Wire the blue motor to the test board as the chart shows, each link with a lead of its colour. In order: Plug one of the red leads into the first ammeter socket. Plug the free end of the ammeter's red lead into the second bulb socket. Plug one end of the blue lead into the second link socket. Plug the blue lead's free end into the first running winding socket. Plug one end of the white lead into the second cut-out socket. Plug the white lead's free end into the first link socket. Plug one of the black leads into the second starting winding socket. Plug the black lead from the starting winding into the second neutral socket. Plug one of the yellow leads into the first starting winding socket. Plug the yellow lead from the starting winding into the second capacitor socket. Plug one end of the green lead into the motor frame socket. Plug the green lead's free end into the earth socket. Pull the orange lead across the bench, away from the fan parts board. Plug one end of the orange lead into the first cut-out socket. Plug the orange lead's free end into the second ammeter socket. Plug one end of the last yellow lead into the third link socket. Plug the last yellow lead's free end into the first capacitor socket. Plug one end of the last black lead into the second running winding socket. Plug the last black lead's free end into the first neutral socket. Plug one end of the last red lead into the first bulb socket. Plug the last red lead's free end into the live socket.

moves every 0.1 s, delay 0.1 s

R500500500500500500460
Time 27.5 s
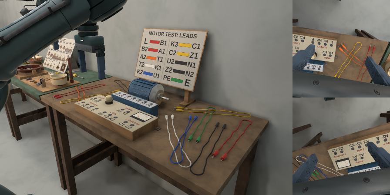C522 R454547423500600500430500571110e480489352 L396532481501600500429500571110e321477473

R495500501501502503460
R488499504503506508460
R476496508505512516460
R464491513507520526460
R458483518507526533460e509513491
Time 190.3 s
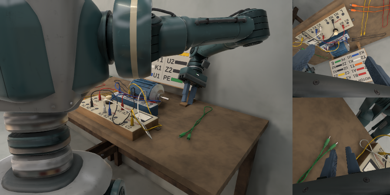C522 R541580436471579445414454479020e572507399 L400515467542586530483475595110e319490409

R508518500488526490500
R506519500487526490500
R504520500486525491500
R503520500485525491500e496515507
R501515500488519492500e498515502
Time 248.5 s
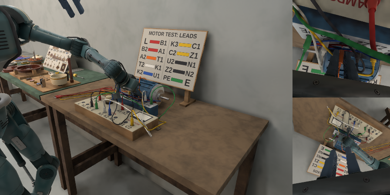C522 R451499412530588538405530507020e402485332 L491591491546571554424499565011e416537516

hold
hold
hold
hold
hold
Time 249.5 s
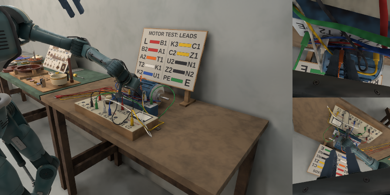C522 R451499412530588538405530507020e402485332 L493591494545571554424499565011e416537516

L499502499
L497501498
L496500496
L496500495
L497500496
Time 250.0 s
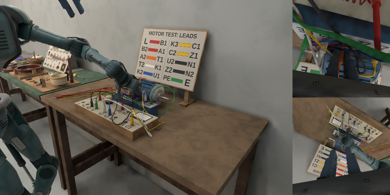C522 R451499412530588538405530507020e402485332 L492592492545571554424499565011e416537515

hold
hold
L500502500
L500504500
L500506500
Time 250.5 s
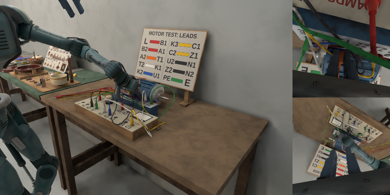C522 R451499412530588538405530507020e402485332 L491592492545571554424499565011e416538515

L500507500
hold
hold
hold
L500507500
L500509500
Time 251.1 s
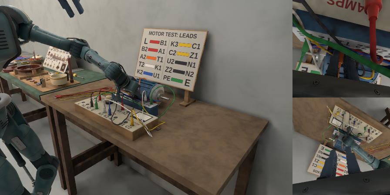C522 R451499412530588538405530507020e402485332 L491593492546571554424499565011e416538514

hold
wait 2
L500503500
L500501500
L500500500
hold
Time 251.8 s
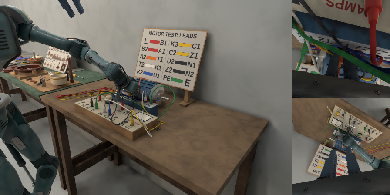C522 R451499412530588538405530507020e402485332 L491594492545571554424499565011e416539514

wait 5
L500500499500500500510
L500500499500500500508
hold
hold
hold
hold
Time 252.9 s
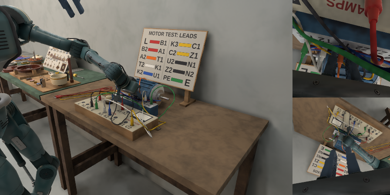C522 R451499412530588538405530507020e402485332 L491594491545571554424499565019e416539514

L500498501
L500494501
L503494504
L507497508
L507502508
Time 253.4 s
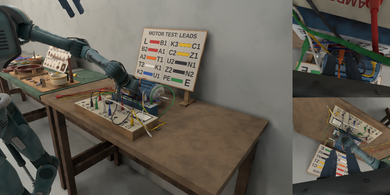C522 R451499412530588538405530507020e402485332 L492592492545571554424499565019e416538515

L505507505
L502510502
L501509500
L499506498498500501500
L497504497496500504500
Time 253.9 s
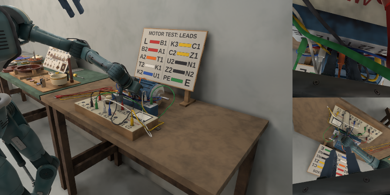C522 R451499412530588538405530507020e402485332 L494595494545571554424499565019e415539514

L495503496492500508500e501495504
L495503495489500511500
L495503494486500512500
L495503494485501513500
L496503495485501513500
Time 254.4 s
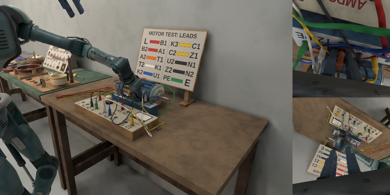C522 R451499412530588538405530507020e402485332 L492596492533586539424499565019e416537516

L498503497486500513500
L499503498486500513500
L499502498487500513500
L499501498490501510500
L499498499
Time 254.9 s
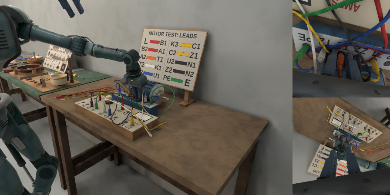C522 R451499412530588538405530507020e402485332 L491597491512598516424499565019e417535515

L501496500
L502496502
L502498502
L502499501
hold
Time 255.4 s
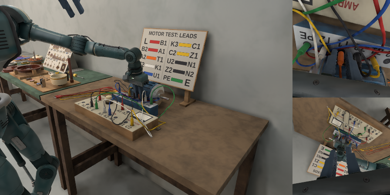C522 R451499412530588538405530507020e402485332 L491595492510599513425499566019e417534514

hold
hold
L500500501500500500490
L500500501500500500490
L500500500500500500491
L500501500500500500494
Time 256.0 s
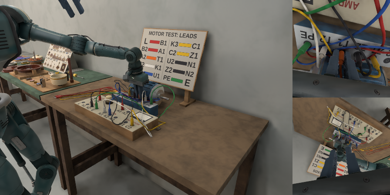C522 R451499412530588538405530507020e402485332 L492595492510599513425499566012e417534514

L500501500500500500494
L500501500500500500494
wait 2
L500504500
L500508500
L500512500
L500515500
L500516500
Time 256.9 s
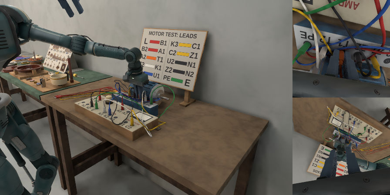C522 R450498412530587538405530507020e402485332 L491595492510598514425499566011e417534513

hold
L500509500
L500504500
L500502500
L500500500
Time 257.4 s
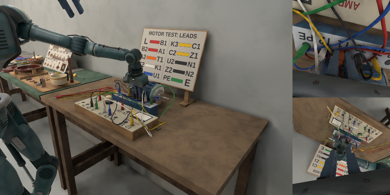C522 R451499412530588538405530507020e402485332 L491597492510599514425498566011e417534513

hold
hold
L500500500500500500510
L500500500500500500506
hold
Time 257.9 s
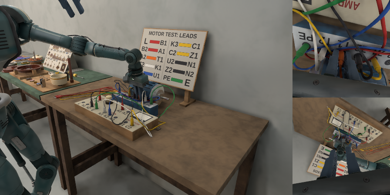C522 R451499412530588538405530507020e402485332 L491597492510599513425499566017e417534513

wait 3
L500498500
L500495500
L500494500
hold
hold
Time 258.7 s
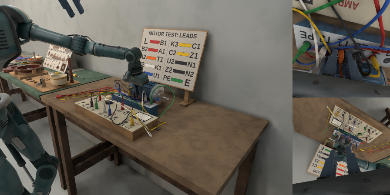C522 R451499412530588538405530507020e402485332 L491595492510599513425499566017e417534514

hold
L501500499500500500483
hold
L500500500
hold
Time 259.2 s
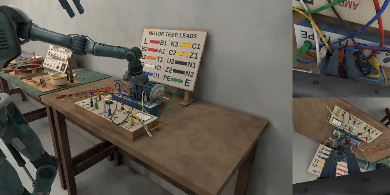C522 R451499412530588538405530507020e402485332 L491595492510599514425498566011e417534513

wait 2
L500503500
L500507500
L500511500
L500514500
L500515500
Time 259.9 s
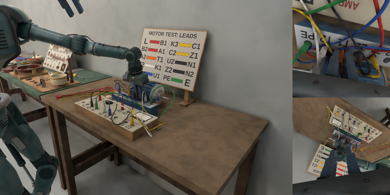C522 R450498412530587538405530507020e402485332 L491595492510598514425499566011e417534513

L500514500
L500510500
L500505500
L500502500
L500500500
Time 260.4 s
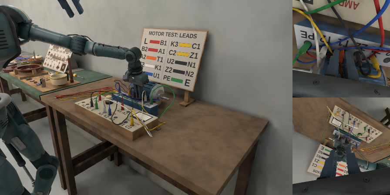C522 R451499412530588538405530507020e402485332 L492595492510598514425498566011e417534513

hold
hold
L500500499499500500510
L500500499499500500509
L500500500
hold
